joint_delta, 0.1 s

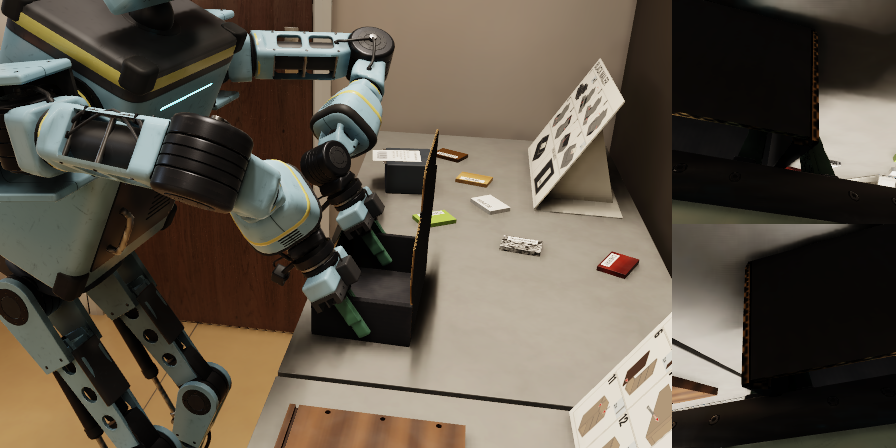R joints 124 21 -128 117 -139 61 -69, 496 -86 27, 56 6 -83, -11 99 0, 9. L joints 117 34 -121 126 -143 76 -67, 470 155 34, 57 6 -82, -10 100 1, 31. Torso joints 417. Base. Camera 762 -1033 669, -28 86 -43, 95 32 1

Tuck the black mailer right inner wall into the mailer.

R484498492491475499510498 L501499501497503498498500 B500500500
